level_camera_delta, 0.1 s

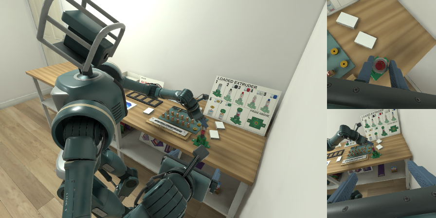R 105 381 343, 44 41 80, 86 7 -51, 110. L 250 562 790, 60 80 5, 8 1 -100, 33. Base. Camera 1510, 2 52 85, 100 -4 0

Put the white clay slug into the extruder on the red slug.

R500500500 L500500500500500500499 B500500500
